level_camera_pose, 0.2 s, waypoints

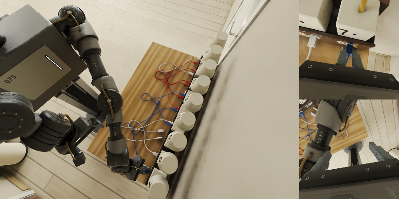R -254 517 39, 0 100 0, -67 0 -74, 110. L -57 842 -119, 54 80 -26, -44 1 -90, 16. Camera 1728, -4 94 34, 100 4 0
R437629260500600500433500426110 L486710220554580474456501410016

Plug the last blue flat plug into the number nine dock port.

R437630259500600500433500426110 L486711220556578472456500410031
